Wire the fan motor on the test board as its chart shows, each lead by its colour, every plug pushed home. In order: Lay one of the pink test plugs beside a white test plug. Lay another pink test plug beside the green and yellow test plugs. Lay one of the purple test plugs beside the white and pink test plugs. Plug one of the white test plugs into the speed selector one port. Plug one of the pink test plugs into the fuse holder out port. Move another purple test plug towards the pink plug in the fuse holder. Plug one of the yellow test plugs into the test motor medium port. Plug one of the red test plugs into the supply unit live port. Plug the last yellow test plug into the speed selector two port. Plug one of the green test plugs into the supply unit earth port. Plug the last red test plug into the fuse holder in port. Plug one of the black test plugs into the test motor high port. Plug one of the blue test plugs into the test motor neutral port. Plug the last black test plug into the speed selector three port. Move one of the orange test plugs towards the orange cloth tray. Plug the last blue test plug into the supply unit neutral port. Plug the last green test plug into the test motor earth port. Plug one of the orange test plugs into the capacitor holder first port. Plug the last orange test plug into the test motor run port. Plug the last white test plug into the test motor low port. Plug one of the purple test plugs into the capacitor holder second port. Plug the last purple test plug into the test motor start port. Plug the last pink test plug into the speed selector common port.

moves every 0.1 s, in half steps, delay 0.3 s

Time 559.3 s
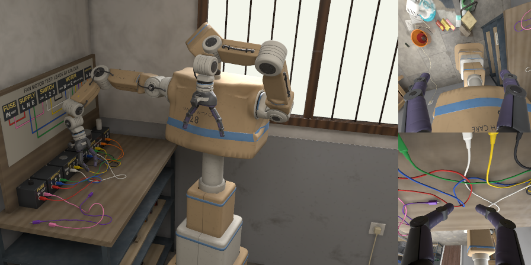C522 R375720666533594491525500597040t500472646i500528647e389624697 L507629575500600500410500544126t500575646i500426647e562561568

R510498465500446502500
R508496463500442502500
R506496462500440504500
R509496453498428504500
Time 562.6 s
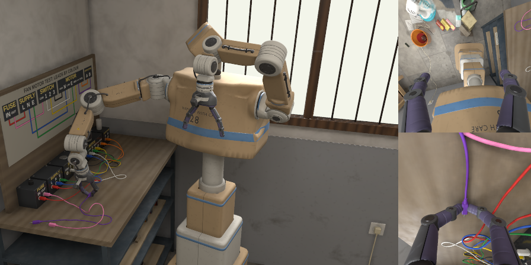C522 R380738636508596528403500526005t500490645i500512646e388632652 L507629575500600500410500544126t500575646i500426647e561561568

R502422502500566500500t500520490i500468482
R502434502500564498500t500523487i500464478e495466528
R502448502500550498500t500527484i500460473e496468518
R502470502502526500500t500530481i500457469e499486506
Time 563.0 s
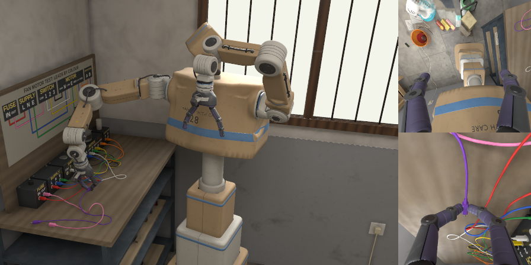C522 R380726636511596525410499544005t500490645i500512646e385625659 L507629575500600500410500544126t500575646i500426647e562561568

Rt500529482i500458470
Rt500524486i500464477
Rt500518491i500472485
Rt500514494i500477489
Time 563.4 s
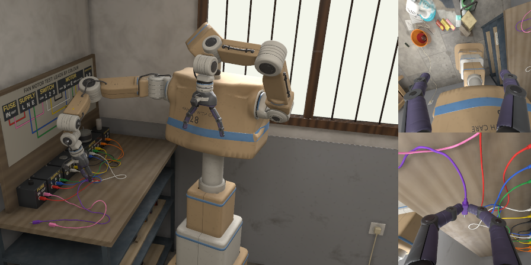C522 R380718636519596521428499569005t500490645i500512646e384621663 L507629575500600500410500544126t500575646i500426647e562561568

hold
Rt500515493
R504498502
hold
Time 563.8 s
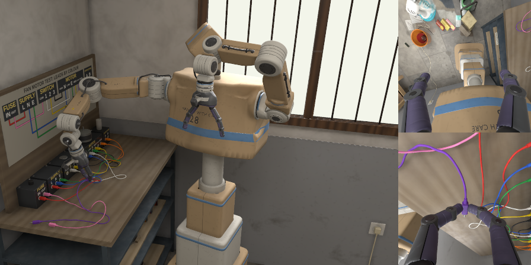C522 R380718636519596521428499569006t500489645i500512646e384621662 L507629575500600500410500544126t500575646i500426647e562561568

hold
hold
B496499500
B484496500
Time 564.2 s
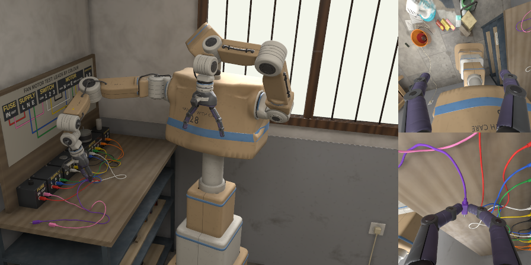C522 R380718636519596521427499569006t500489646i500512646e384621663 L507629575500600500410500544126t500575646i500426647e562561568

B469492499
B457488499
B452487499
B456488499
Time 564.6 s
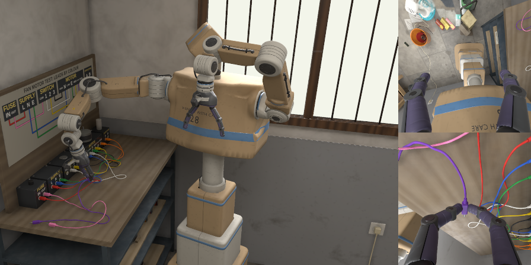C522 R382718642519596522427499569006t500489646i500512646e386621670 L508629581500600501410500544126t500575646i500426647e563561575

B466491500
B479494500
R501498490
hold
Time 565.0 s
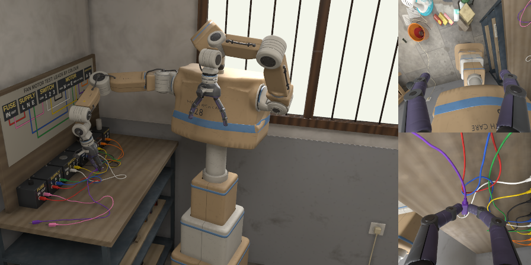C522 R386718664519596520428500569006t500489646i500512646e390621689 L512629603500600500410500544126t500575646i500426647e567561594

hold
hold
hold
hold
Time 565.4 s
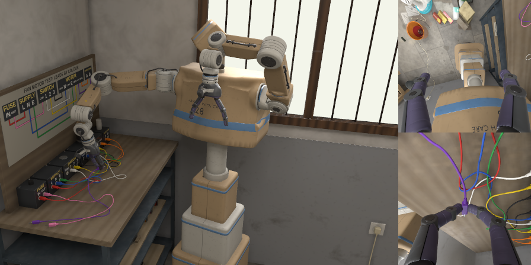C522 R386718663519596521428499569006t500489646i500512646e390621690 L512629602500600501410500544126t500575646i500426647e567561596

hold
hold
hold
hold
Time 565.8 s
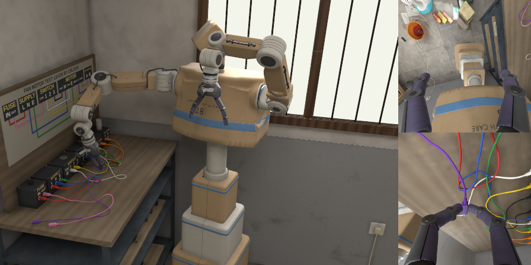C522 R386718664519596521428499569006t500489646i500512646e390621691 L512629603500600500410500544126t500575646i500426647e567561596

R503496528500508500500
R502496559498520500500
R501498579498546500500
R501498585500568500500
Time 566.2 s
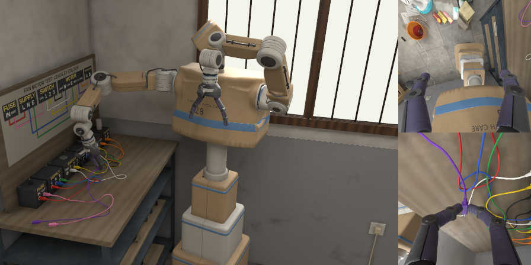C522 R386718666520596521429499571006t500489646i500512646e390621693 L512629603500600500410500544126t500575646i500426647e567561596

R501498585500580498500
R503498581500586498500
R503496579500588500500
R503496579500586500500
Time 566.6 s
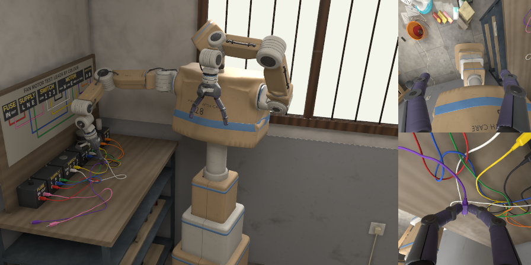C522 R385718684527596509468500595006t500489646i500512646e391621715 L512629603500600500410500544126t500575646i500426647e567561596

R503498581500586500500e548502594
R503498579500586500500e556508591
R506498577500584500500t500517491i500475487e563510583
R506498577500584500500t500515493i500478489
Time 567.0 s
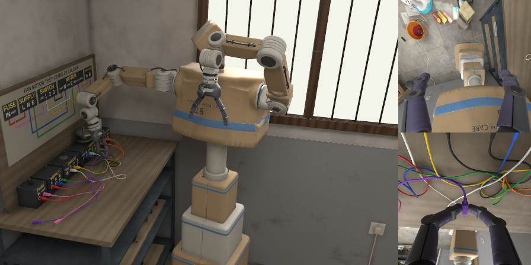C522 R385718701527596490534500594006t500489646i500512646e401621738 L512629603500600500410500544126t500575646i500426647e567561596

R506498577500584500500t500517491i500475487
R506498575500586500500t500520489i500470483e578514561
R506498577500588500500t500519490i500471484e582524555
R506498575500584500500t500520489
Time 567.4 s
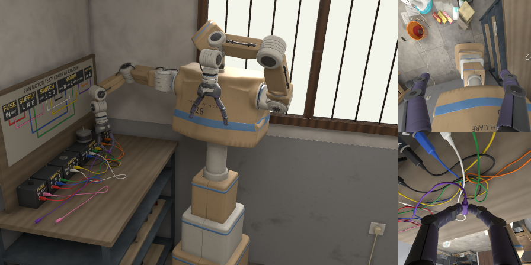C522 R386719717516596475584500554006t500489645i500512646e416623755 L512629603500600500410500544126t500575646i500426647e567561596

R506498575500584500500t500523487i500466479
R506498573500584502500t500526485i500462475
R508498573500586500500t500525485i500463476e566496523
R506498573500586500500t500522488i500467480e548474517
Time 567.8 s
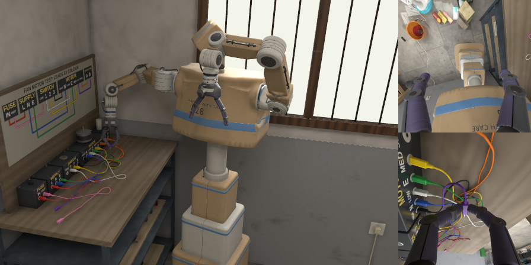C522 R386719734498596470600500491006t500490645i500512646e435627766 L512629603500600500410500544126t500575646i500426647e567561596

R504498573502586500500t500519490i500471484e537462512
R504498571500584502500t500514494i500477489e525456509
R504496571500586502500e512452503 Le496500502
R504496573500588500500t500515493e502460500
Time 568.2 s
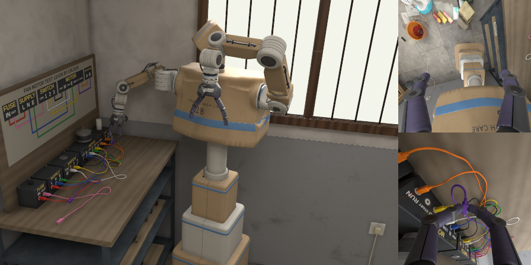C522 R386719750480596478573500432006t500490645i500512646e447623770 L513629603500600500410500544126t500575646i500426647e567561596

R504498573500588500500t500519490i500473485e492464497
R502502575500582502500t500522488i500468481e479472494
R495514582500566502500t500525485i500464477e469494493
R486528587502546500500t500528483i500461473e465522492
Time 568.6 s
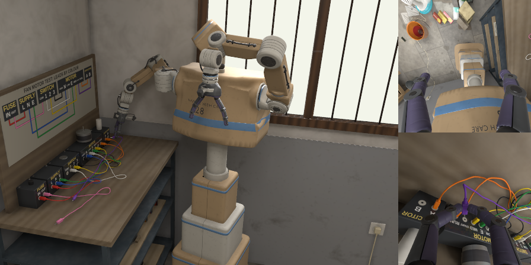C522 R386719767471596495516500401006t500489645i500512646e448614770 L512629603500600500410500544126t500575646i500426647e566561596

R480540558502524500500t500530481i500457469
R477544526t500531480i500456466
R485528506e487540494
hold
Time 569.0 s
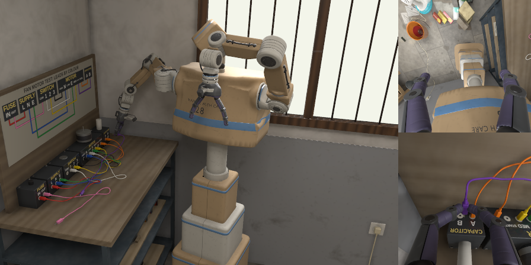C522 R383726783471595506480500402005t500490645i500512646e441617769 L512629603500600500410500544126t500575646i500426647e566561595

Rt500529482i500458470
Rt500524486i500464477
Rt500518491i500471484
Rt500514494i500477489
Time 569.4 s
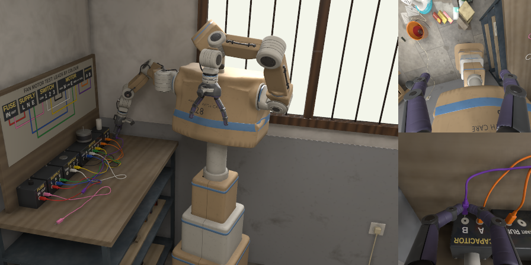C522 R381729784471595506480500402005t500490645i500512646e440622768 L513629603500600500410500544126t500575646i500426647e567561596

hold
R502498498t500515493
hold
hold
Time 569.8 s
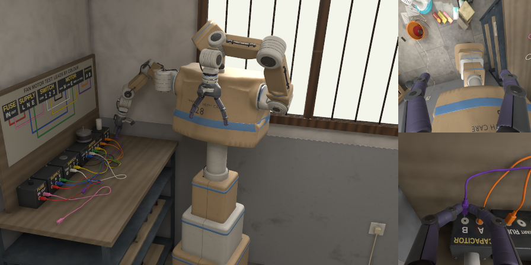C522 R381730784471595506480500402006t500489646i500512646e440622768 L512629603500600500410500544126t500575646i500426647e567561596

hold
R492496499
R480494500498500500500
R475496503
R475498505
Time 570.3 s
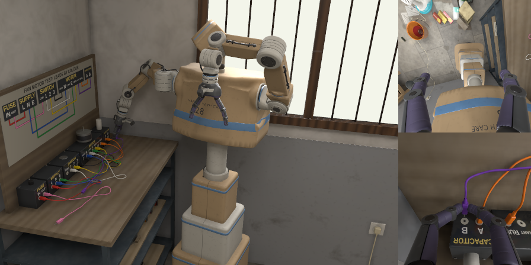C522 R380730784471595506480500402006t500489646i500512646e439622768 L513629603500600500410500544126t500575646i500426647e567561596

R482498502
R488496501t500517491i500475487
R490496501t500520489i500471483
R488498501t500523487i500466479
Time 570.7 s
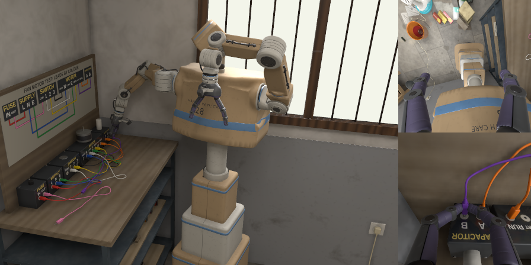C522 R376730785471596505480499402006t500489646i500512646e435624766 L512629603500600500410500544126t500575646i500426647e567561596

R486500500t500526485i500462475
R484500500t500528482i500459471
R478498500t500531479i500456466
R478498500t500531480
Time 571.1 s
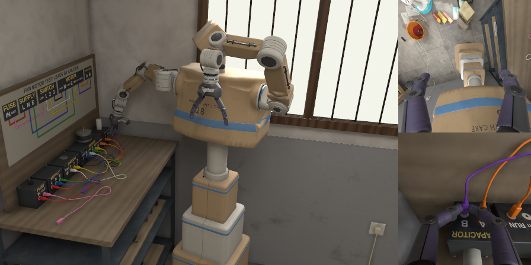C522 R375730785472596505480500402005t500490645i500512646e433624766 L513629603500600500410500544126t500575646i500426647e566561596

hold
hold
hold
R494498497
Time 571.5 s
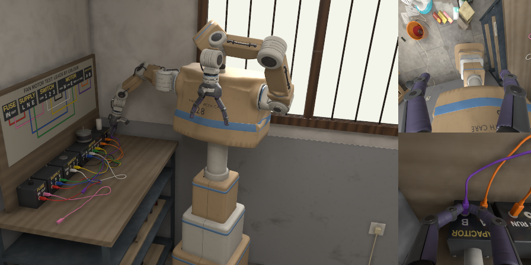C522 R374730785472596506479500402005t500490644i500512645e431625765 L513629603500600500410500544126t500575646i500426647e566561596

R506496497
R506496497
hold
R504496496t500528482i500459471
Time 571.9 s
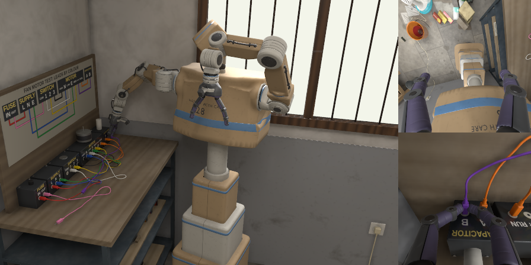C522 R374730785471596506480500402005t500490645i500512646e433624766 L512629603500600500410500544126t500575646i500426647e566561596

Rt500531480i500456467
Rt500524486i500464477
Rt500509496i500486494
Rt500499500i500501500
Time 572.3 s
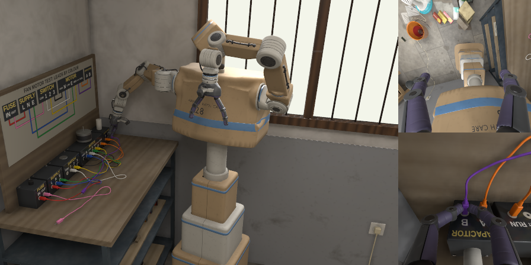C522 R374730785471595506480500402005t500490645i500512646e434624766 L512629603500600500410500544126t500575646i500426647e567561596

R504496498t500497500i500503500
R506492499t500496500i500505500
R514478498t500484500i500516500
R525460497502498500500t500484500
R539448492502490500500t500489500i500510500
R551446490500480500500
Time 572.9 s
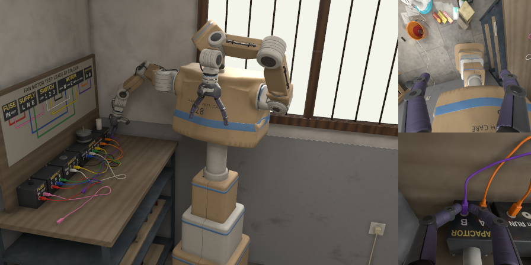C522 R375729785471595505480499402015t500485645i500516646e435622767 L512629603500600500410500544126t500575646i500426647e567561596

R551462492498458500500t500500501
R545482495498440500500
R537494496500444500500
R529498495500460502500
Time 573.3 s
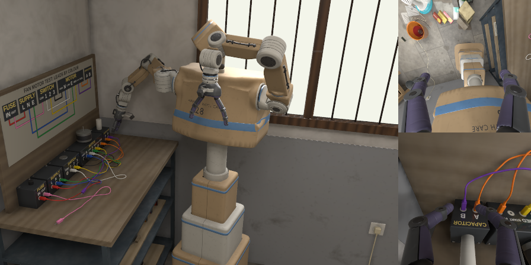C522 R384718783470595503492501400041t500471645i500528646e444610769 L513629603500600500410500544126t500575646i500426647e567561596

R519498496498478500500
hold
R502496500500500500500
hold
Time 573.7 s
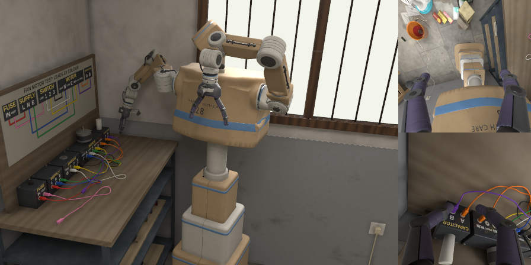C522 R391718782471595492528500404040t500471646i500528646e446608769 L512629603500600500410500544126t500575646i500426647e566561596

B501500500
B507502500
R502498498 B518505500
B527508501
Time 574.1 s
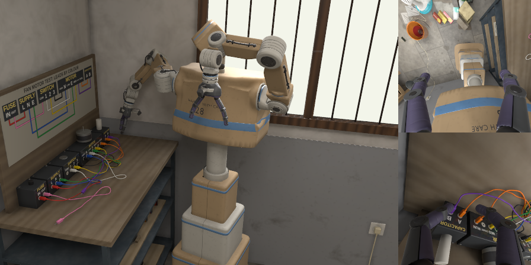C522 R391717782471595491529500404040t500471646i500528646e446608769 L512629603500600500410500544126t500575646i500426647e566561596

B531508501
B526507500
B513504500
hold
